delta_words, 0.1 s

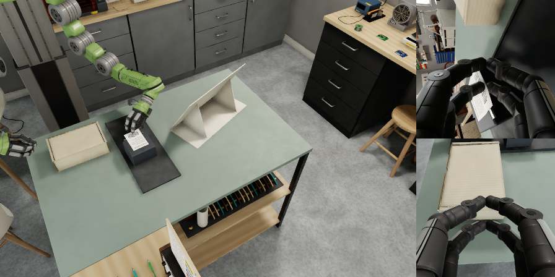R -751 1055 886, 69 62 38, 49 0 -87, 0, tips 19 -6 146, 18 7 146, -18 6 146, -18 -6 146. L -363 1128 1058, -43 47 -77, 22 88 41, 0, tips 18 7 146, 18 -6 146, -18 -8 146, -18 7 146. Base. Camera 2075, 1 75 67, 100 -1 0

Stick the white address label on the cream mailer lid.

R right 0 tipaway 0t500502498i500496498m500497498r500503498 L right 1 away 1 tipaway 0 open 1t500498499i500503499m500504498r500497498 B500500500
